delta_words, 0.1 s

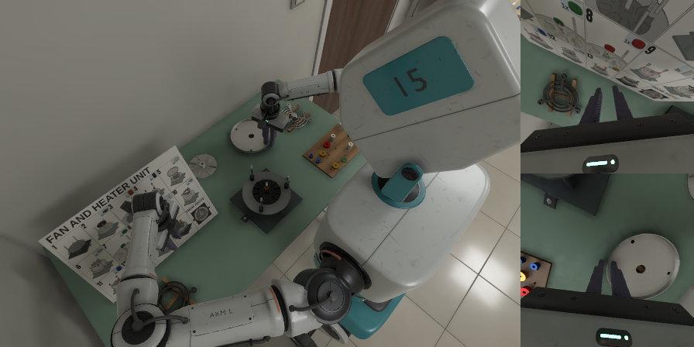R 34 960 732, 0 100 0, -87 0 49, 16. L -266 899 301, 0 100 0, 19 0 98, 26. Camera 1809, 0 85 52, 100 0 0

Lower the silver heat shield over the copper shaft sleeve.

R down 1 close 16 L right 0
